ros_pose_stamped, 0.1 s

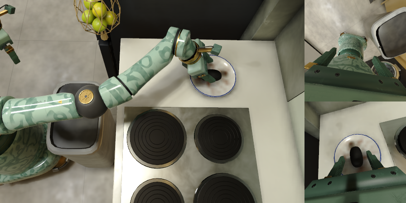R 764 -585 51, 45 -46 -76, -70 -71 1, 67. L 314 1 2, -13 0 -99, 0 -100 0, 110. Camera 321 -708 806, 27 22 -94, 71 -71 3
right_pose: {position: {x: 0.7635, y: -0.5846, z: 0.0514}, orientation: {x: 0.870, y: -0.353, z: 0.315, w: 0.136}}
right_gripper: {position: 0.0668}
left_pose: {position: {x: 0.3137, y: 0.0005, z: 0.0016}, orientation: {x: -0.998, y: 0.000, z: 0.063, w: 0.000}}
left_gripper: {position: 0.1100}

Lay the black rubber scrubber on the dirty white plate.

right_pose: {position: {x: 0.7496, y: -0.5716, z: 0.0865}, orientation: {x: 0.871, y: -0.353, z: 0.314, w: 0.136}}
left_pose: {position: {x: 0.3136, y: 0.0007, z: 0.0016}, orientation: {x: -0.998, y: 0.000, z: 0.063, w: 0.000}}
